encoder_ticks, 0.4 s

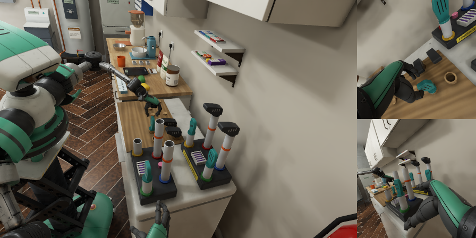R joints 47 42 -19 50 128 -95 -38, 516 -286 178, -35 82 -45, 71 55 45, 96, tips 15 -12 123, 21 106 124, 4 106 125, -13 107 122, -28 104 102. L joints 102 84 -102 124 54 -69 68, 463 344 148, 0 -1 -100, -94 -35 0, 38, tips 15 -20 124, 23 -73 126, 6 -73 125, -10 -40 66, -21 -39 59. Torso joints 296. Base. Camera 551 -627 857, 6 80 -60, 99 2 12
2585,2521,1830,2618,3506,963,1614,96,15,-12,123,21,106,124,4,106,125,-13,107,122,-28,104,102,3205,3009,887,3459,2665,1266,2819,38,15,-20,124,23,-73,126,6,-73,125,-10,-40,66,-21,-39,59,296,0,0,2048

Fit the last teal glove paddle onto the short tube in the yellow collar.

2586,2520,1829,2616,3505,962,1613,96,15,-12,123,21,106,124,4,106,125,-13,107,122,-28,104,102,3182,2995,875,3450,2637,1277,2842,15,15,-33,124,23,-60,126,6,-61,125,-10,-40,65,-22,-39,59,296,0,0,2048
